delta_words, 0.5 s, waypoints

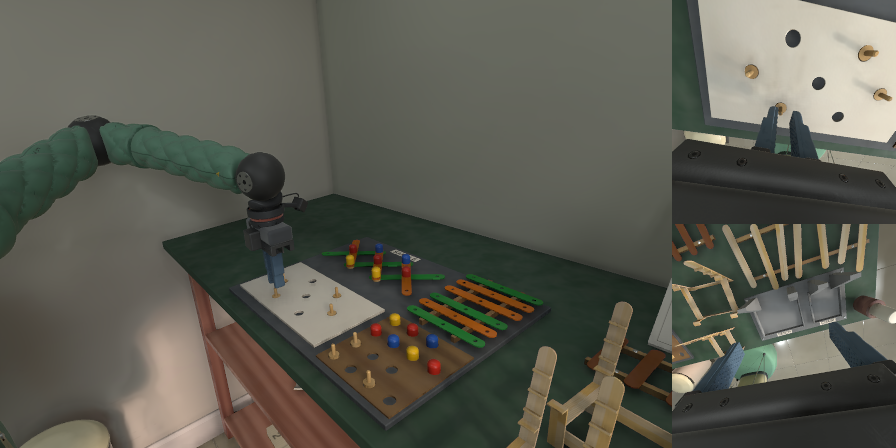R 345 167 148, 0 100 0, 55 0 -84, 110. L -151 368 735, 0 100 0, 55 0 -84, 17. Base. Camera 422, -3 34 94, 100 9 0

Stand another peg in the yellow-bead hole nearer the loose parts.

R right 1 down 1 L right 99 up 11 near 166 tipaway 0 B500500500
